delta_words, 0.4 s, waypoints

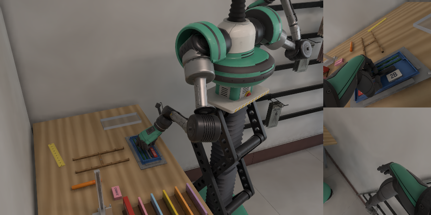R 481 414 1617, 0 100 0, -68 0 73, 96, tips 15 -12 123, 21 106 124, 4 106 125, -13 107 122, -28 104 102. L -70 882 1153, -6 99 16, 92 0 38, 1, tips 18 -34 106, 19 -56 108, 7 -44 67, -10 -41 60, -21 -41 54. Base. Camera 901, 0 50 87, 100 -1 0

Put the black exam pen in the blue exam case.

R right 0t500500500 L down 11t500497499i501503498m500500500r500500500l500500501 B500500500
